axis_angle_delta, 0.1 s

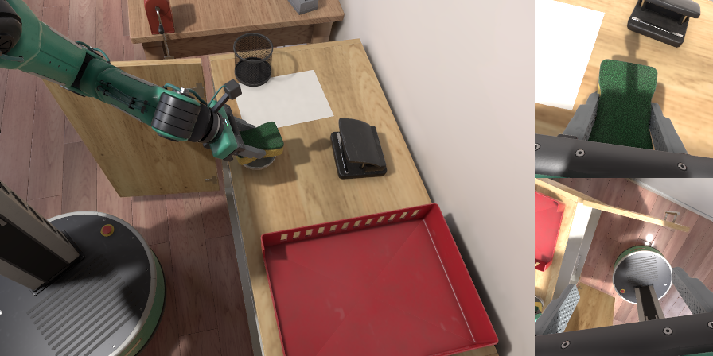R 572 80 1312, 0 0 -100, 0 -100 0, 110. L 316 555 949, 30 64 -71, 90 -43 -1, 57. Camera 653 220 1663, -31 36 -88, 70 71 4

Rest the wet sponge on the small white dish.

right position: 0.1 0.0 0.0; rotation: 0.83 -0.53 -0.18 0.1
left position: -0.4 0.6 -1.6; rotation: -0.72 0.69 -0.06 0.1; gripper: 5.6
